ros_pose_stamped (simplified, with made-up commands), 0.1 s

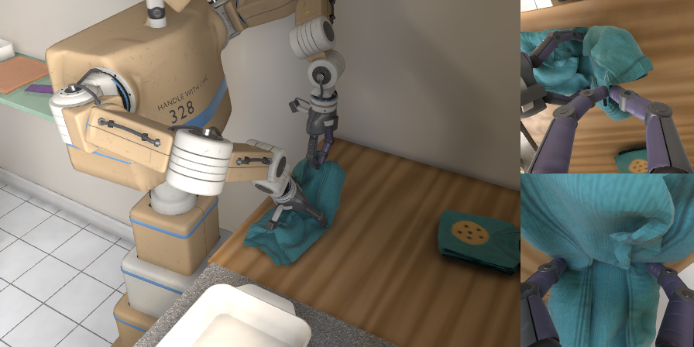R 372 4 918, 12 56 -82, -98 21 0, 99, tips 0 -58 146, 0 58 147. L 386 56 1037, -1 0 -100, 21 98 0, 0, tips 0 10 145, 0 -5 147. Base. Camera 679 -906 1720, -34 74 -58, 91 42 0
right_pose: {position: {x: 0.3724, y: 0.0043, z: 0.9178}, orientation: {x: -0.599, y: 0.743, z: 0.187, w: 0.234}}
right_gripper: {position: 0.0989}
right_thumb: {thumb_x: 0.0000, thumb_y: -0.0578, thumb_z: 0.1458}
right_index: {index_x: 0.0000, index_y: 0.0577, index_z: 0.1466}
left_pose: {position: {x: 0.3861, y: 0.0563, z: 1.0371}, orientation: {x: -0.108, y: -0.994, z: 0.002, w: 0.003}}
left_gripper: {position: 0.0000}
left_thumb: {thumb_x: 0.0000, thumb_y: 0.0103, thumb_z: 0.1453}
left_index: {index_x: 0.0000, index_y: -0.0049, index_z: 0.1467}
base: {forward: 0.0000, left: 0.0000, turn_left: 0.000}

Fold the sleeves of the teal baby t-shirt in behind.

right_pose: {position: {x: 0.3723, y: 0.0040, z: 0.9174}, orientation: {x: -0.599, y: 0.743, z: 0.187, w: 0.234}}
right_gripper: {position: 0.0979}
right_thumb: {thumb_x: 0.0000, thumb_y: -0.0575, thumb_z: 0.1458}
right_index: {index_x: 0.0000, index_y: 0.0567, index_z: 0.1475}
left_pose: {position: {x: 0.3836, y: 0.0447, z: 1.0399}, orientation: {x: -0.108, y: -0.994, z: 0.003, w: 0.002}}
left_gripper: {position: 0.0001}
left_thumb: {thumb_x: 0.0000, thumb_y: -0.0221, thumb_z: 0.1248}
left_index: {index_x: 0.0000, index_y: 0.0393, index_z: 0.1089}
base: {forward: 0.0003, left: 0.0000, turn_left: 0.000}
